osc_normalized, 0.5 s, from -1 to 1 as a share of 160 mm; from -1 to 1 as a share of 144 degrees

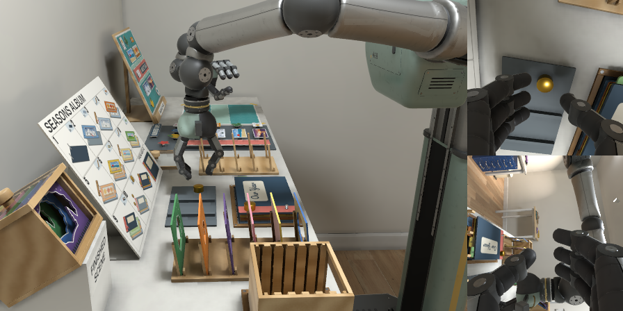R 531 -93 229, -55 84 -1, -1 0 100, 20, tips 0 -20 145, 23 18 146, 0 18 147, -23 18 147. L 618 112 58, 0 1 -100, -100 -5 0, 33, tips 0 27 145, 23 -24 147, 0 -24 147, -23 -25 147. Base. Camera 628 1124 471, -9 -93 -35, -100 9 1

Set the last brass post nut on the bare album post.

[0.000, 0.000, 0.000, 0.000, 0.000, 0.000, 0.69, 0.000, 0.000, 0.000, 0.000, 0.000, 0.000, 0.000, 0.000, 0.000, 0.000, 0.000, 0.000, 0.003, -0.006, -0.189, -0.002, -0.002, 0.000, 0.50, 0.000, -0.013, 0.001, 0.000, 0.000, 0.000, 0.000, 0.006, 0.000, 0.000, 0.008, 0.000, 0.000, 0.000, 0.000]
